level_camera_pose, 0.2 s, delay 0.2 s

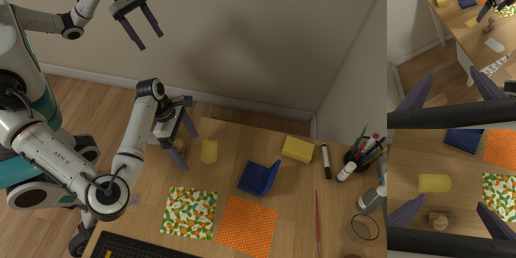R -18 782 501, 39 91 -15, -25 -5 -97, 122. L -160 641 890, 52 76 -39, -60 0 -80, 87. Camera 846, 0 80 60, 100 1 0
R495696375539591485475495403122 L460660472552576461440500420087

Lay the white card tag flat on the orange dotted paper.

R476697388514599495487497401122
